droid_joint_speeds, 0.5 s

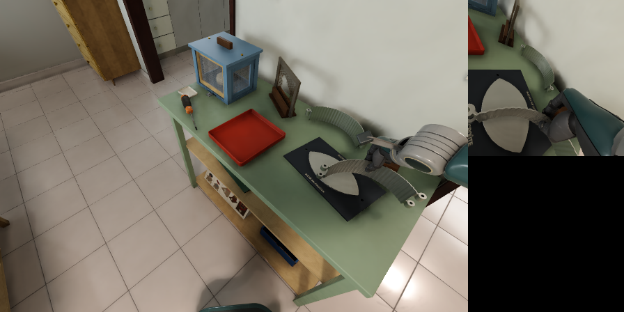R joints 46 94 -61 120 49 -57 68, 449 -419 85, 1 -1 -100, 90 -44 2, 0, tips 15 39 123, 20 51 125, 7 50 123, -10 42 56, -22 42 51. Torso joints 627. Base. Camera 128 -11 564, 63 -4 -77, -8 -100 0

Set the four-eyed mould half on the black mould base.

[0.16, -0.64, 0.13, -0.33, -0.24, -1.01, 0.64, 1.00, -0.002, 0.001, 0.001, 0.000, 0.000, 0.000, 0.001, -0.002, -0.001, 0.000, 0.002, -0.002, 0.000, 0.000, 0.000, 0.000, 0.000, 0.000, 0.000]
